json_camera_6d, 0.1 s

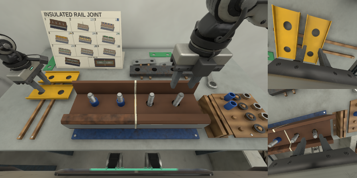R 152 -16 321, 0 61 80, 100 0 0, 46. L -424 -16 484, -1 60 80, 0 80 -60, 40. Base. Head 0 53. Camera 444, 0 -61 -80
{"right": {"position": [0.152, -0.016, 0.321], "rotation": [-0.002, -0.796, 0.606, 1.000, 0.000, 0.004], "gripper": 0.046}, "left": {"position": [-0.424, -0.016, 0.484], "rotation": [1.000, 0.000, 0.007, 0.004, 0.798, -0.603], "gripper": 0.040}, "base": [0.000, 0.000, 0.000], "head": [0.000, 0.921]}

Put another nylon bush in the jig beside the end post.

{"right": {"position": [0.206, -0.017, 0.325], "rotation": [-0.002, -0.795, 0.606, 1.000, -0.002, 0.000], "gripper": 0.046}, "left": {"position": [-0.424, -0.016, 0.485], "rotation": [1.000, 0.001, 0.008, 0.004, 0.798, -0.603], "gripper": 0.040}, "base": [0.000, 0.000, 0.000], "head": [0.000, 0.920]}
